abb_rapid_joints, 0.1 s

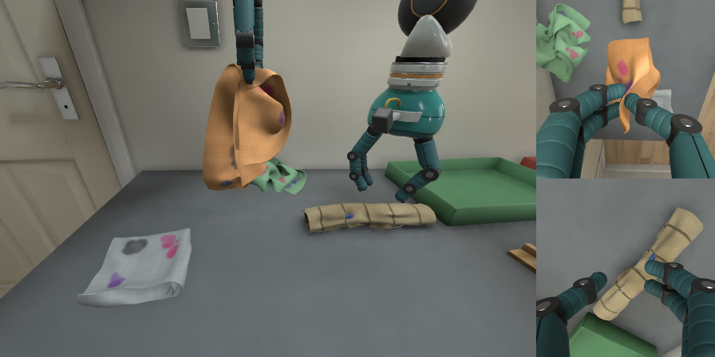R joints 108 49 -117 87 113 -57 2, 509 -184 114, 0 0 -100, 70 71 0, 39, tips 0 -29 145, 12 28 146, -12 28 146. L joints 106 28 -77 56 -79 94 -130, 557 29 276, 0 -1 -100, -100 -1 0, 0, tips 0 7 144, 12 -7 145, -12 -8 145. Torso joints 486. Base. Head 0 28. Camera 201 2 290, 88 0 -47, 0 -100 0
T_ROB_R: MoveAbsJ [107.5,49.3,-116.6,87.2,112.7,-56.5,2.2], vmax, fine, tool0;
T_ROB_R: g_MoveTo 39.3;
T_ROB_R: Set_thumb [0.0,-28.7,145.4];
T_ROB_R: Set_index [11.5,27.7,146.5];
T_ROB_R: Set_middle [-11.5,27.7,146.4];
T_ROB_L: MoveAbsJ [106.0,27.9,-77.1,55.5,-79.1,93.9,-129.5], vmax, fine, tool0;
T_ROB_L: g_MoveTo 0.0;
T_ROB_L: Set_thumb [0.0,6.8,143.5];
T_ROB_L: Set_index [11.5,-7.4,144.8];
T_ROB_L: Set_middle [-11.5,-7.6,145.4];
Set_torso [485.8];
Set_base [0.0,0.0,0.0];
Set_head [0.0,27.9];

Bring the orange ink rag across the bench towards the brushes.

T_ROB_R: MoveAbsJ [107.2,49.4,-116.7,87.4,112.7,-56.3,2.1], vmax, fine, tool0;
T_ROB_R: g_MoveTo 39.9;
T_ROB_R: Set_thumb [0.0,-29.0,145.5];
T_ROB_R: Set_index [11.5,28.2,146.3];
T_ROB_R: Set_middle [-11.5,28.2,146.3];
T_ROB_L: MoveAbsJ [106.1,27.6,-77.1,55.6,-79.1,94.0,-129.3], vmax, fine, tool0;
T_ROB_L: Set_thumb [0.0,-8.4,135.2];
T_ROB_L: Set_index [11.5,4.5,139.0];
T_ROB_L: Set_middle [-11.5,5.8,139.1];
Set_torso [486.8];
Set_base [0.0,-28.5,0.0];
